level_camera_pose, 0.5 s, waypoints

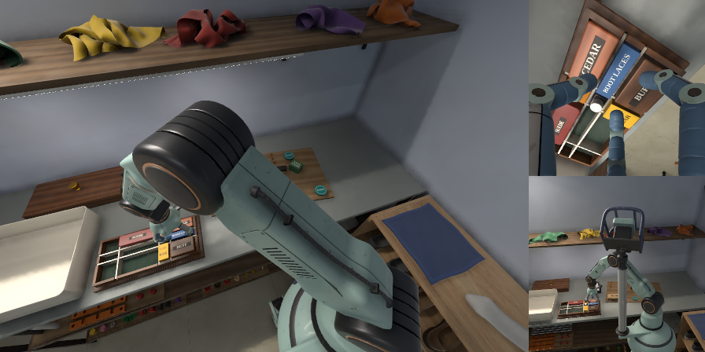R -315 661 257, -5 100 7, 31 8 -95, 51, tips 0 -32 146, 32 17 147, -28 16 146. Base. Head -19 53. Camera 765, 0 80 61, 100 0 0
R421665314495600507531508405051t500500500i500500500m500500500 B500500500 E500500

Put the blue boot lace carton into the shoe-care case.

R421661314495600506531508405049i497499500
